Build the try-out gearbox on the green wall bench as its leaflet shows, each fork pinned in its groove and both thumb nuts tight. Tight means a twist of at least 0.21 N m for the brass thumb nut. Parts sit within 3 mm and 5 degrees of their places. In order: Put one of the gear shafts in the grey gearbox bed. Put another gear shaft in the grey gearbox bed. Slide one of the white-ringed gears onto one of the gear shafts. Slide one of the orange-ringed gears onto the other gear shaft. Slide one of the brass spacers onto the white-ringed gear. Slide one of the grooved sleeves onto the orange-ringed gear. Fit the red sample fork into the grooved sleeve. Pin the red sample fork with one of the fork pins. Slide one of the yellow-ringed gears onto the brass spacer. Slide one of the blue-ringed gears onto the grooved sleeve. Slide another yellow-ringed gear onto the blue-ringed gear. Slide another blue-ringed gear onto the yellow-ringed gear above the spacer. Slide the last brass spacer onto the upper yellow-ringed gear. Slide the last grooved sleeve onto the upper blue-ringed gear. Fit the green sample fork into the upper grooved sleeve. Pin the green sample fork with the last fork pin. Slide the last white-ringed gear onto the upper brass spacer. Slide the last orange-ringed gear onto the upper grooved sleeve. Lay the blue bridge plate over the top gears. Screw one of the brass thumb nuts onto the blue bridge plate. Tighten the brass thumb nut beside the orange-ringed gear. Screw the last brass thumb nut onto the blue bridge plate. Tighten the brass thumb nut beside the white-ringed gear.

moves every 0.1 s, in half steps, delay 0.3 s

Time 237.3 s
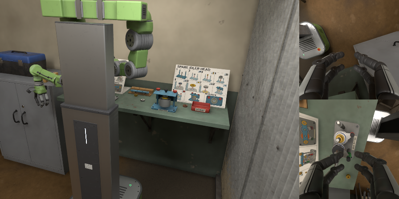C522 R415614627499600501489501401026t518479646i518521646m482521646r482479646e459577570 L309658602500600500420500560023t519520646i518480647m482480647r482519647e379599567

R608518494498510498500
R606530498500510498500
R603538503500510498500
R599544507500510498500
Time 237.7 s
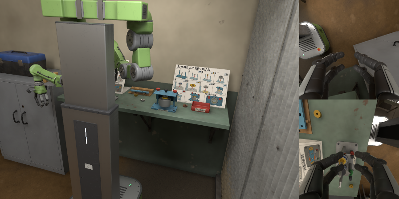C522 R441615624499600500481500402026t518479646i518521646m482521646r482479646e475579560 L309658602500600500420500560023t519520646i518480647m482480647r482519647e378599567

R600550509500510498500
R598552509500510498500
R595552507500508498500
R595550507500508498500
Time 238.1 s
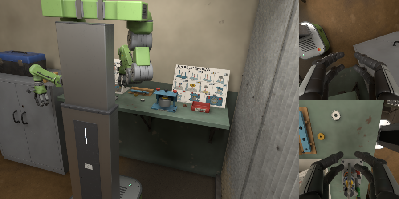C522 R460623625499600500474500403026t518479646i518521646m482521646r482479646e481584556 L309658601500600500420500560023t519520646i518480647m482480647r482519647e378599567

R593548508500510498500
R583544507502510498500
R567536507502508498500
R541526503
